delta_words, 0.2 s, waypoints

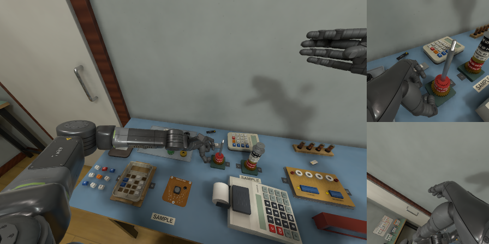R 263 63 283, -99 3 17, 17 1 99, 96, tips 15 -12 123, 21 106 124, 4 106 125, -13 107 122, -28 104 102. L 120 533 380, 54 80 -27, -44 0 -90, 27, tips 16 -17 107, 16 -76 107, 6 -43 74, -10 -40 66, -21 -38 59. Camera 568, -1 65 76, 100 2 0

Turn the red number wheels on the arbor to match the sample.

R right 0 tipaway 0 L right 26 down 6 near 15 tipnear 1 tipright 2 close 1t501500499i500501500m500499499r500500500l500500500
